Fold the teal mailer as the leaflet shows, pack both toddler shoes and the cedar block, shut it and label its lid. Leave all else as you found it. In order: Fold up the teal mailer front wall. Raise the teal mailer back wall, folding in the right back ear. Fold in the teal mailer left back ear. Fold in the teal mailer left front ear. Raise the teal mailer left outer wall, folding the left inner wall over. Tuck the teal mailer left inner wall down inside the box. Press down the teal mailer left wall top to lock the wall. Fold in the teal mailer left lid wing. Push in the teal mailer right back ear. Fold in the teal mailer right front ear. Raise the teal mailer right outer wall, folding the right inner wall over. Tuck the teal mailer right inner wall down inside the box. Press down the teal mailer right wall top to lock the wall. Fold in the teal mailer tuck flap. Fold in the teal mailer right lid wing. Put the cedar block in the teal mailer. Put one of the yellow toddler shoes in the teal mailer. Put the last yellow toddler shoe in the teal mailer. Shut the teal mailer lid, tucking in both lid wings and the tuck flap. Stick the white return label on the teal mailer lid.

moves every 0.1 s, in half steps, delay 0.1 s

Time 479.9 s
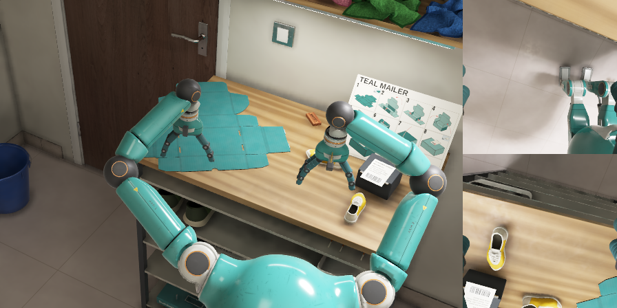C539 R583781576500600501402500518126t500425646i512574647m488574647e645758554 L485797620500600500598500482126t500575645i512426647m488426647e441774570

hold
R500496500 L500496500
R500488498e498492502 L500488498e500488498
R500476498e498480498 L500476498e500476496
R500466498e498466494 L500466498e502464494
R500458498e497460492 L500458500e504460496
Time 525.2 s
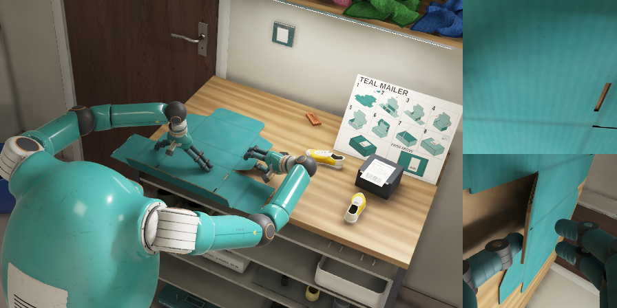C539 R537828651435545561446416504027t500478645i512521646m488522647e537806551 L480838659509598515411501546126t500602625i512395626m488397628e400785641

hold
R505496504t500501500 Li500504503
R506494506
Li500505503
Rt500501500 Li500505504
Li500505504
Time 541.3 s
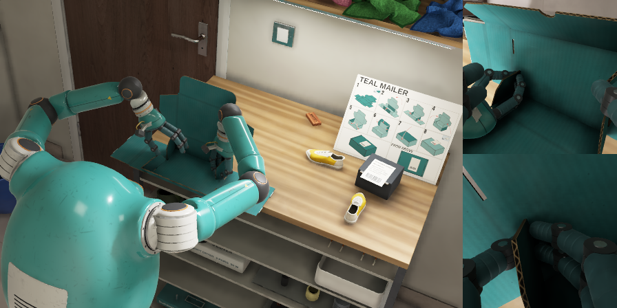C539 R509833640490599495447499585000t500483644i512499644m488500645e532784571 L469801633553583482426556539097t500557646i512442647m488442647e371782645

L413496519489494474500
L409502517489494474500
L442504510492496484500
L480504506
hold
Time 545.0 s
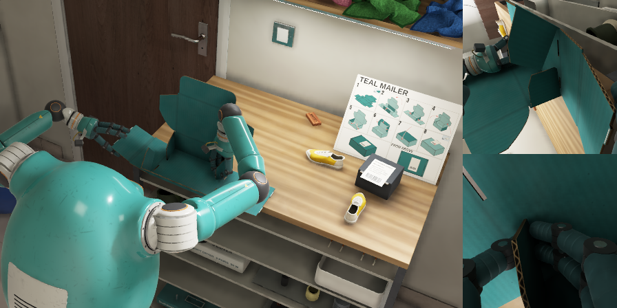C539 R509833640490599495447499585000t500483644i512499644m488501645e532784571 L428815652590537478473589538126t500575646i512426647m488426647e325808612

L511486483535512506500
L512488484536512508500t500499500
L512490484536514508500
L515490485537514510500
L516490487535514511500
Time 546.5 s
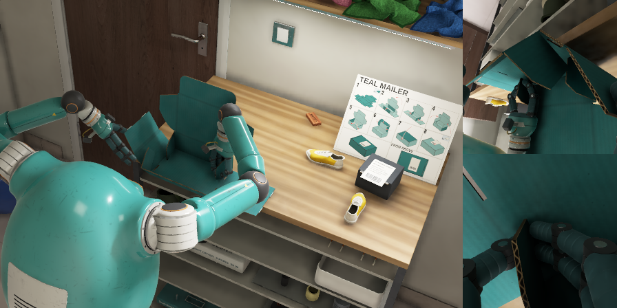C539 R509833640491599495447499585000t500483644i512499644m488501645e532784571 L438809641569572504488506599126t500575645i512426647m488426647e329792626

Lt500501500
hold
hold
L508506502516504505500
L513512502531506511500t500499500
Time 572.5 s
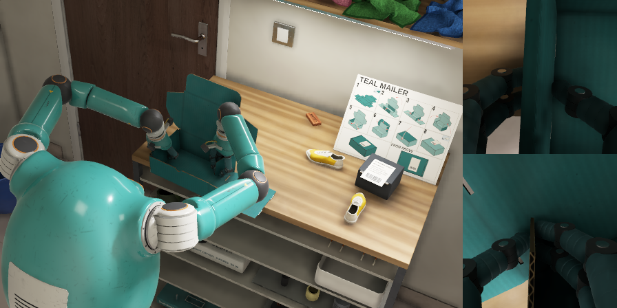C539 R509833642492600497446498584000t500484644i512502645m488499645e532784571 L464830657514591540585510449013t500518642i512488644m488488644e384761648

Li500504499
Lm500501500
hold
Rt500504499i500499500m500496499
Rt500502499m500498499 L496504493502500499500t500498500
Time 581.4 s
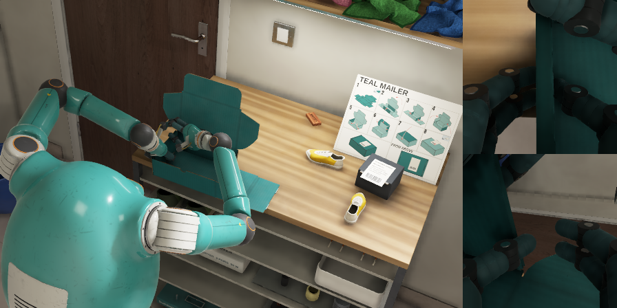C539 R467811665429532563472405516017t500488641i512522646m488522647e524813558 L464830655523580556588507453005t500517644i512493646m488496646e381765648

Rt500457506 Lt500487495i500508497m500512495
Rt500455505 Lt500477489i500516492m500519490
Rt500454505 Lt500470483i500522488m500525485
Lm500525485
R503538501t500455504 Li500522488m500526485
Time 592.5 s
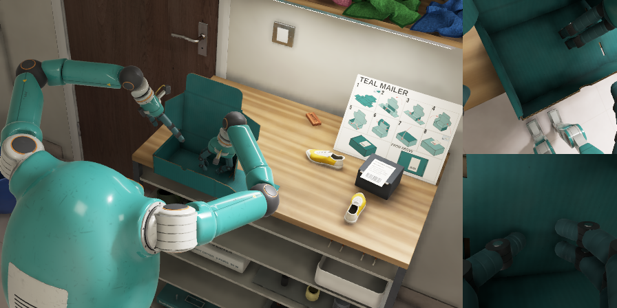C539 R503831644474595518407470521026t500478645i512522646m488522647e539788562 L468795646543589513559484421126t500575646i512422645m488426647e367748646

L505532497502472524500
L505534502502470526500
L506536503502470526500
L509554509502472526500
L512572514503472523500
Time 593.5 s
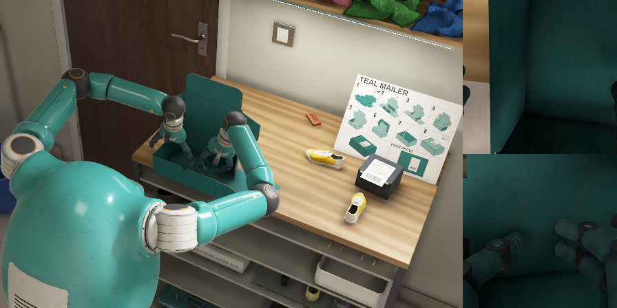C539 R503831644474595518407470521026t500478645i512522646m488522647e539788562 L472822650496596526588516456126t500575646i512426647m488426646e400753644

L508536519
L504530512
L503526505
L501524502500500500500
L501524502
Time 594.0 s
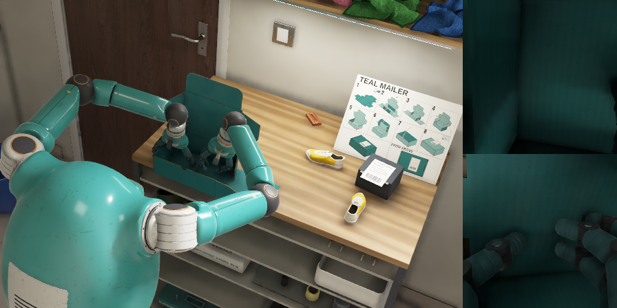C539 R503831644474595518407470521027t500478645i512522646m488522647e539788562 L473830653497596526588515455126t500576646i512426647m488426646e402758644

R496526497 L501526502
Rt500491502 Lt500499500
hold
hold
R494496497t500488503i500503500m500503500
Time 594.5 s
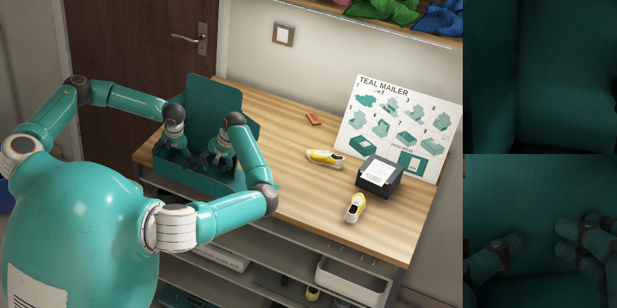C539 R503831644474595518407471521027t500478644i512522646m488522647e539788562 L473831653500597525588511455126t500575645i512426647m488426646e400759644

R492466493500502504500t500478502i500512500m500512500
R495438496505504504500t500470500i500518500m500518500 L500520500
R500424496506504503500t500486499
R510426490508504502500t500499499
R525430487513506500500t500507500m500504500 Lm500500501
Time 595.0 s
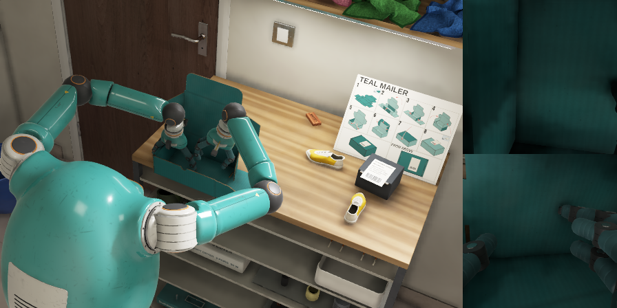C539 R501818642473594521408468522069t500452646i512538647m488538647e541784561 L473831653500597524588511454126t500576645i512426647m488426646e400759645

R537438485519508497500 Lt500499501
R549452485522510495500t500503500
R561476488524510494500
R569504493526512493500 Lt500498501
R557530497520510494500 Lm500502501
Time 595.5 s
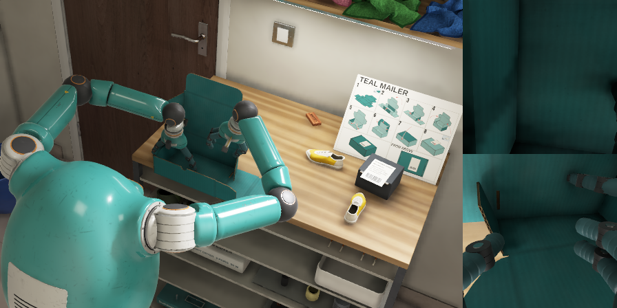C539 R514805638479589541408468523065t500458646i512540646m488540647e550780551 L473831653500597525588511455126t500576645i512426647m488425647e400759645

R536550499512506498500
R516562500 Lm500502500
R503566501 Lm500502500
R481548499 Lm500502500
R462526497
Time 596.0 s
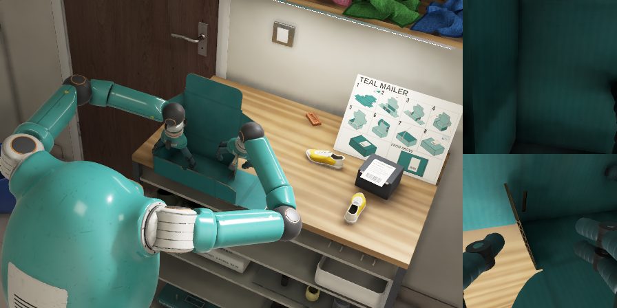C539 R520818638482585549409467524065t500458646i512540646m488540647e553788541 L473831653500597525588511454126t500575646i512426647m488427647e400759645

R453510505 Lt500498500
R450506513
R451504526
R459502538 Lm500499500
R470502546 Lt500498501
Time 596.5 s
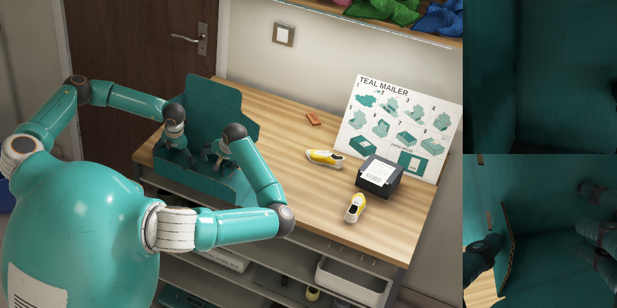C539 R507820641482585549409467524065t500458646i512540646m488540647e549791546 L473831653500597525588511454126t500575645i512426647m488427647e400759645

R482504551
R490502549t500501499
R498502539 Lm500501500
R503502530 Lt500498502
R508498519 Lm500501500
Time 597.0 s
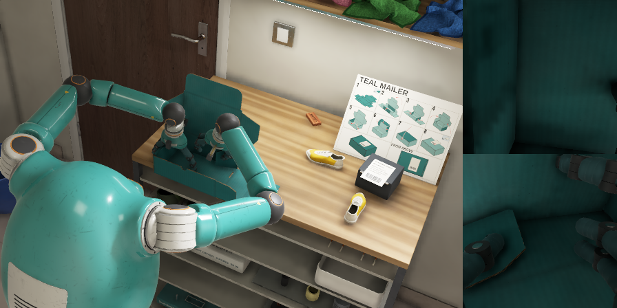C539 R503820652482586549409467524065t500458645i512540646m488540647e542790557 L473831653500597524588511454126t500575645i512426647m488426646e400759645

R512472489497500511500
R519446458492500520500 Lt500498501
R521434441491500525500
R519440433489500526500
R513460418489500526500
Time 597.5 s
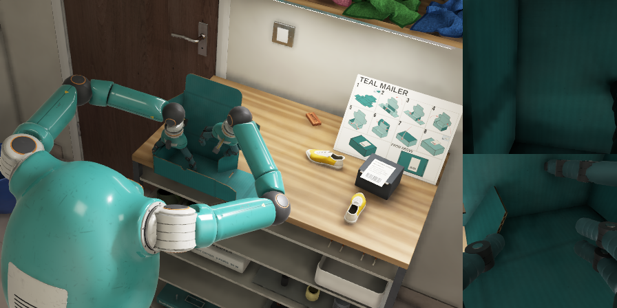C539 R506808644470584545414456527064t500459645i512540646m488540647e546787554 L473831653500597524588511454126t500575646i512426647m488426646e400759645

R507482403491500525500t500500501 Lt500498500m500501501
R505496391490500524500
R505498386490500524500
R503500392490500524500e526510400
R504506401490500524500
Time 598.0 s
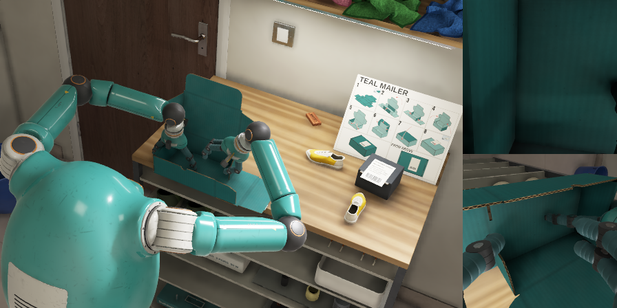C539 R507804617453579538426440531064t500459646i512540646m488540647e555789533 L473831653500597524588511454126t500575645i512426647m488426647e400759645

R504528430492500518500
R504552464
R505562493497500504500
R511560512
R518536534
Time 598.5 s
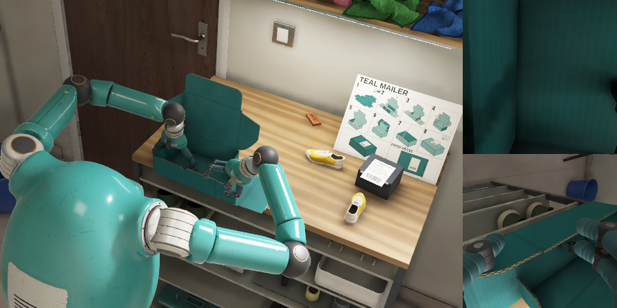C539 R507813604444575535433434535064t500459646i512540646m488540647e557794515 L473831653500597524588511455126t500575645i512426647m488426647e400759645

R524510549
R520496559 Lt500497502
R512498561
R496498561
R481500558t500501499
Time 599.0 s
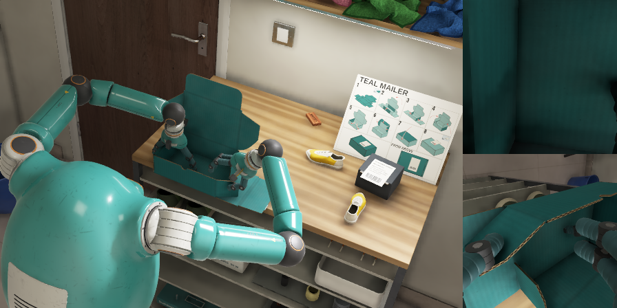C539 R511816619444576535433435535066t500457646i512540646m488540647e554796528 L473831653500597524588511454126t500575646i512426647m488426647e400759645

R467500549
R457500539 Lm500500499
R447502524t500503500 Lt500498501m500500499
R442502510
R444504493
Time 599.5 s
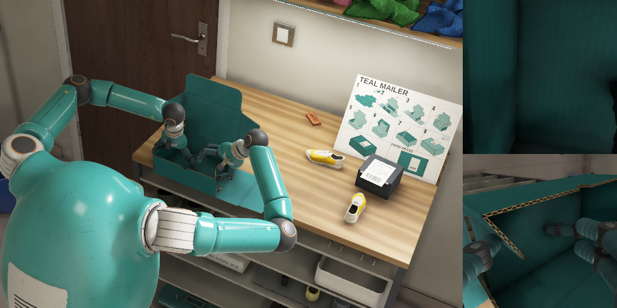C539 R500815627445576535433435535066t500457645i512540646m488540647e550797538 L473831653500597524588511454126t500575646i512426647m488426646e400759645

R453504484t500503500 Lm500500501
R473504487t500503500 Lt500498500
R491504496
hold
hold
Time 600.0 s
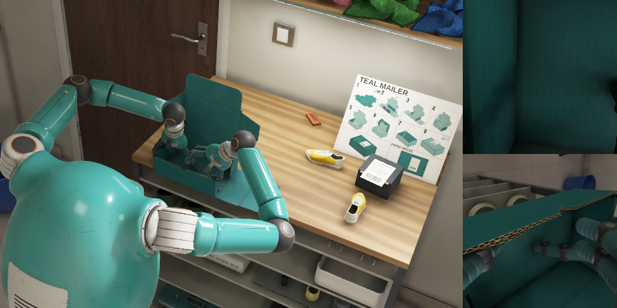C539 R492815625445576535432435534065t500458645i512540646m488540647e549798539 L473831653500597524588511454126t500575645i512426647m488425646e400759645

R512468498502502508500t500505500i500497500m500497500
R527436495508504514500t500504500i500498500
R542432482512508518500t500506500i500495500m500495500
R551454468513508520500t500506499i500495499m500495499
R552484461512508518500t500500501i500499500m500499500
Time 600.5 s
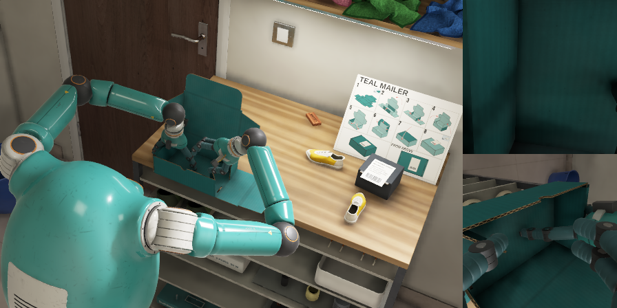C539 R498804622439567542441426532057t500463645i512537646m488536647e552797534 L473831653500597524588511454126t500576645i512426647m488425646e400759645

R546506459511506517500t500498500m500501500 Lm500502501
R541518458510506515500m500502500
R540518456510506515500 Lt500497502
R542518455510506515500 Lm500502500
R543518457510506515500
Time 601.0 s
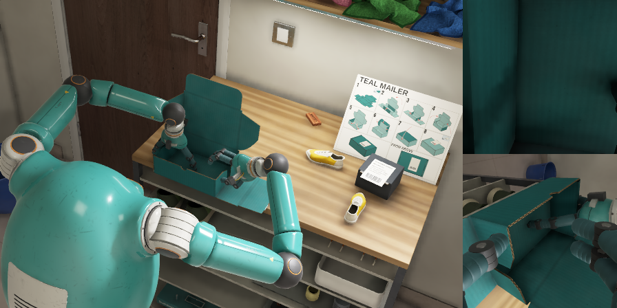C539 R510805610433553552454415527057t500462645i512536646m488537647e553803513 L473831653500597524588511454126t500575645i512426647m488426647e400759645

R543520457511506517500
R540520456511504517500
R540520456510504515500 Lt500497501
R543518457510506515500 Lm500499500
R541518458510506515500
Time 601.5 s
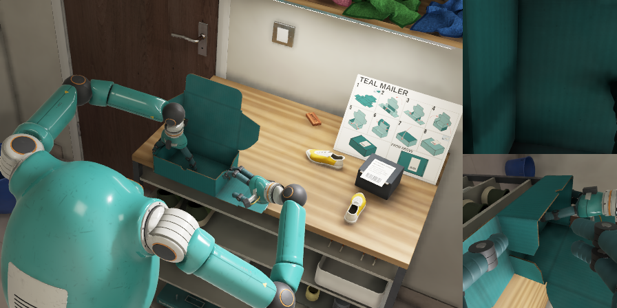C539 R521809598430538561468407520058t500462645i512536646m488537646e547811495 L473831653500597524588511454126t500575646i512426647m488427647e400759645

R542522455513506516500
R546540455515508519500
R546562455514508522500
R536584470513508520500e449542482
R525602487511506517500e453544500
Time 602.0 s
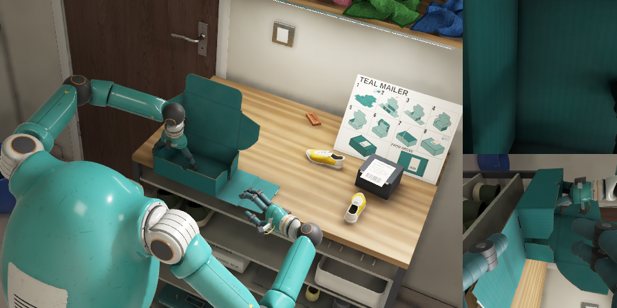C539 R532820586430517569486402510058t500462645i512536646m488537646e536820483 L473831653500597524588511454126t500575646i512426647m488426646e400759645

R514612497510506515500e455544517
R513612502510506515500e460542528 Lm500501501
R513602507511506512500e471532538
R515590515508506511500
R522554536504504507500 Lt500497501
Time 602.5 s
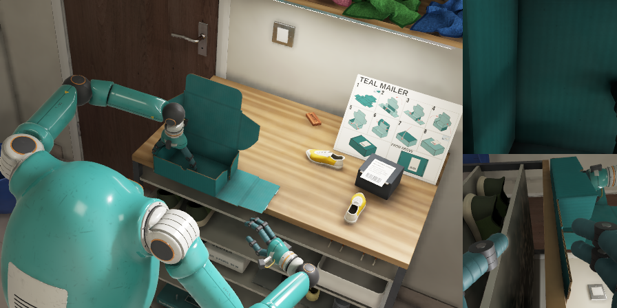C539 R535847586433500574500400500058t500462645i512536646m488537646e525831489 L473831653500597524588511454126t500575645i512426647m488425647e400759645

R526526554
R525498559
R517480552
R507460535497500495500
R503444519494498489500
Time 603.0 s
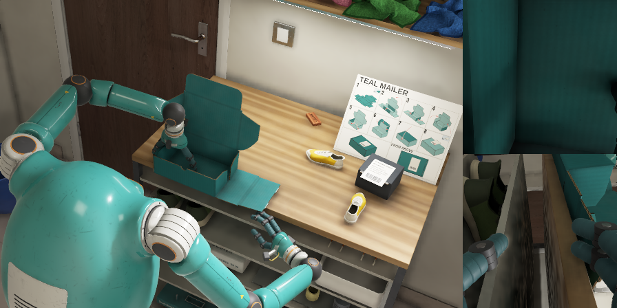C539 R540849598433498574501400499058t500462645i512536646m488537646e528831504 L473831653500597524588511454126t500575645i512426647m488425647e400759645

R502434517492498486500 Lm500502501
R502434521492498484500
R500438530492498484500m500501500e535472497
R496440536491498487500 Lm500502500
R492442540491498487500i500501500
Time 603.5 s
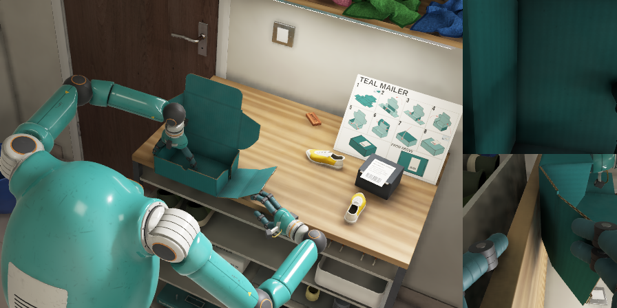C539 R540832604433513573488401506057t500462645i512536646m488537646e534826501 L474831653500597525589511455126t500576645i512426647m488426647e400759645

R486444542492498484500 Lm500501500
R484444547493500483500 Lt500496502
R482442560496500484500t500507500
R477448567498498483500t500511500i500502500 Lm500499500
R466468552493498483500t500503500
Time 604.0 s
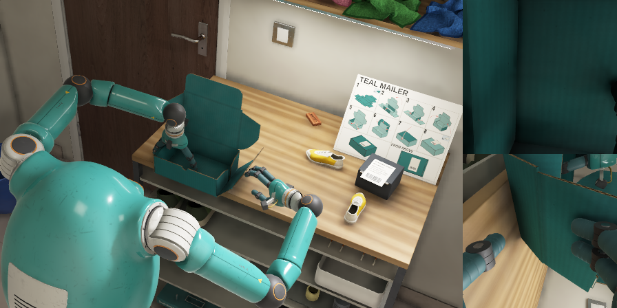C539 R535818615434528569474404514059t500461645i512536646m488537646e543818507 L474831653500597525589511455126t500576645i512426647m488427647e400759644

R458470540493498483500i500503500
R450474533491498482500i500503501
R450480529487498480500
R453486527485498476500i500503501
R460494523483498473500 Lm500501500
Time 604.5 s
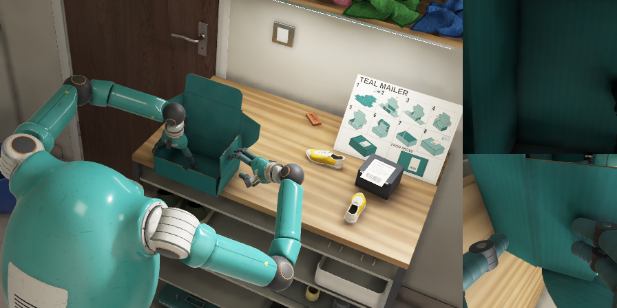C539 R523811625439546565457412522058t500462645i512537647m488537646e548811517 L473831653500597525589511455126t500576645i512426647m488425646e400759645

R466500521480496467500
R471506518479498466500
R471512518479498466500 Lt500496502
R474520516480498467500
R478526514480498467500
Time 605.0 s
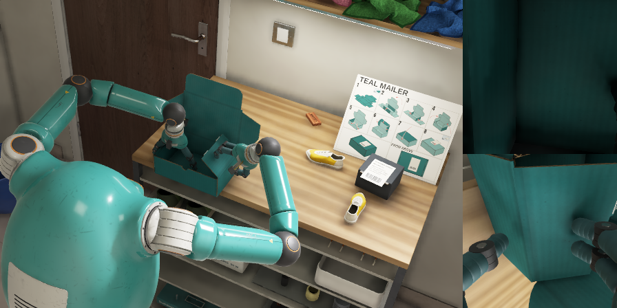C539 R514812629455572553433434534057t500462645i512537647m488537646e552799528 L473831653500597525589511455126t500576646i512426647m488426646e400759645

R483528511478498467500
R489526508478498467500 Lt500496501
R497526506479500466500i500501500 Lm500500501
R500522504480500467500
R502512504487500480500i500499500
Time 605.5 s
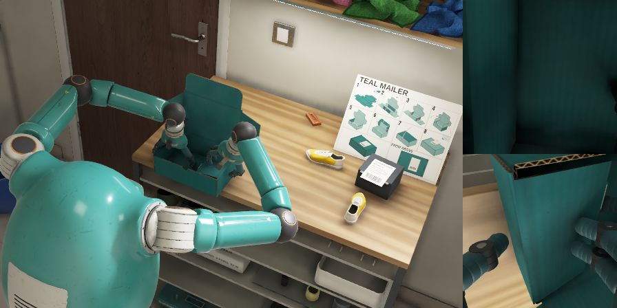C539 R511819631480591537417464542059t500462645i512539647m488537646e551791542 L473831653500597525589511455126t500576645i512426647m488425646e400759645

hold
Ri500498500
Lm500502500
Ri500497499
R503504501499500498500t500504500i500500499m500496500 Lt500495502m500502500
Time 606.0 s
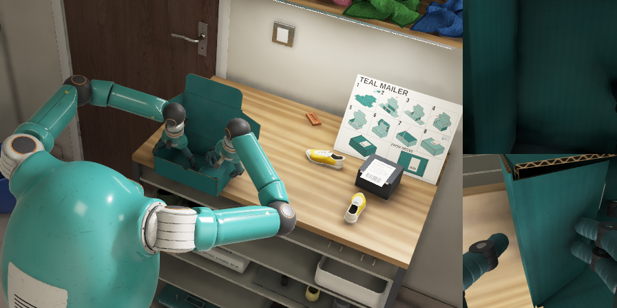C539 R511820631485593534415471544059t500462645i512539647m488537646e550789546 L473831653500597525589511455126t500576645i512426647m488426647e400759645

R501508502497500495500t500505500i500501500m500495500
R501514502493500490500i500501500
R499518503492500489500t500505500m500495500 Lt500494502
R499518503491500487500t500505500m500500501 Lt500494503
R499518503491500487500m500501500
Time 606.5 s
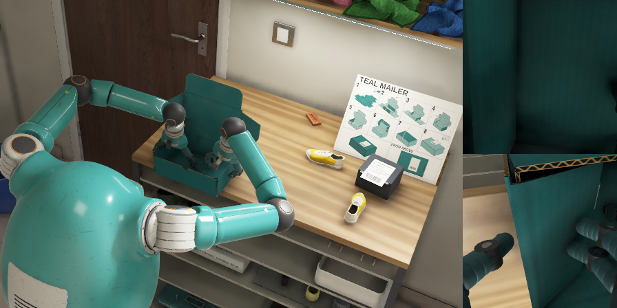C539 R511822631492595530413479545051t500468645i512540646m488533646e549788548 L474831653500597525589511455126t500576645i512426647m488427647e400759645

R501518502489500488500t500505500m500501500 Lt500493503m500499500
R503518501489500488500t500505500
R503518501491500487500 Lt500494502
R503516501491500487500t500505500m500500501
R505512502492500489500t500505500
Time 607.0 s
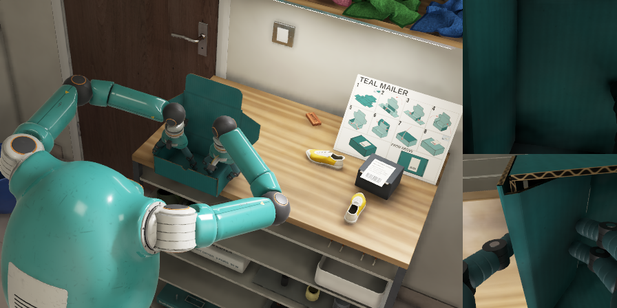C539 R512826631503598522411493546045t500475645i512540646m488535646e546787554 L474831653501597525589511455126t500575646i512426647m488425646e400759645

R504512500494500492500 Lm500501501
R506512499t500503499i500496500m500496499
R506514499t500503499i500495500m500494499 Lm500502501
R508514498t500504499i500495500
R508512498t500504499i500496500m500495500
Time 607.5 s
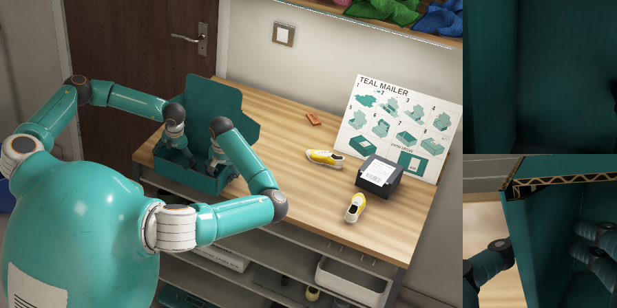C539 R513828630508598519411498546038t500480645i512537646m488533646e545787555 L474831653500597525589511455126t500575645i512426647m488425647e400759645

R508512498t500504499i500497500m500495500
R506514499i500497500
R506512499t500502500i500497500m500496500
R504508500t500502500i500497500m500495500
Rt500503500i500497500m500495500 Lm500501500
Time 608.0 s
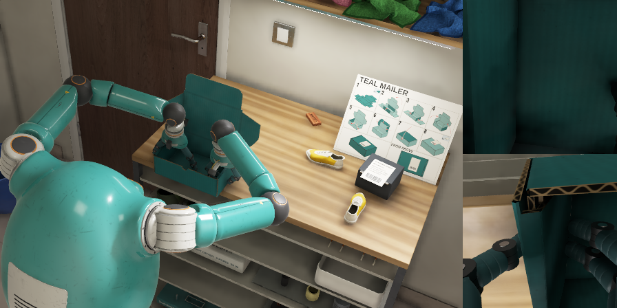C539 R514830629508598519411498546030t500485644i512533646m488530646e545788554 L474831653500597525589511455126t500575645i512426647m488426647e400759645

R501502502t500504499i500496499m500494499 L501502502500500500500
Rt500505499i500495499m500493499
Rt500505498i500495499m500492499
Rt500507498i500495500m500492499 L502502499t500502500
Rt500508497i500495499m500492498 Lt500503499m500499500
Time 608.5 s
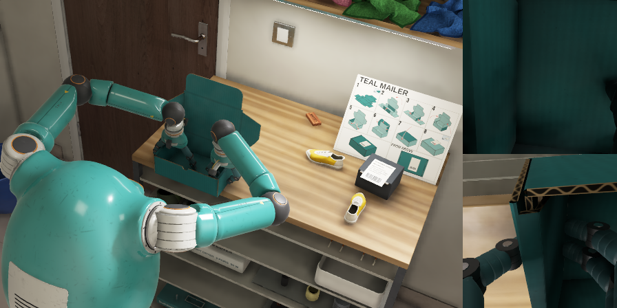C539 R514830629508598519411498546024t500487644i512529646m488527646e545788554 L474830653502597524589510455126t500571647i512426647m488427647e399759645

R500502500t500509496i500494499m500491498 Lt500503499
R500502500t500510496i500494499m500490498 L500506500t500503499
Rt500511496i500493499 L500512500t500503499
R502502499t500512495m500489498 L499516498t500503499
R502500499t500513494i500492498m500488497 L499520498t500502499
Rt500514494i500491498m500487497 Lt500502499
